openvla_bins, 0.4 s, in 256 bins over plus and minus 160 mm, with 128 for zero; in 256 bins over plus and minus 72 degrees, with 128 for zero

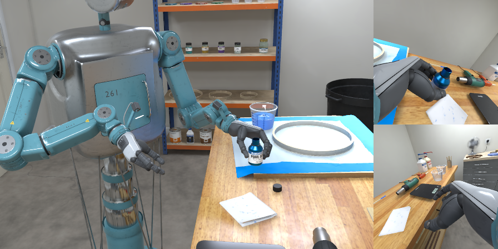R -74 117 1096, 81 55 20, -2 37 -93, 39, tips 11 7 124, 21 83 125, 5 40 64. L 208 87 1179, 4 74 -67, -100 5 0, 35, tips 15 -21 124, 21 -71 125, 4 -71 125. Camera 660, -4 -93 -37

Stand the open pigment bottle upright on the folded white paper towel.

128 128 128 128 128 128 103 128 128 128 128 128 128 128 128 128 106 187 92 129 151 136 55 128 128 128 128 128 128 128 128 128
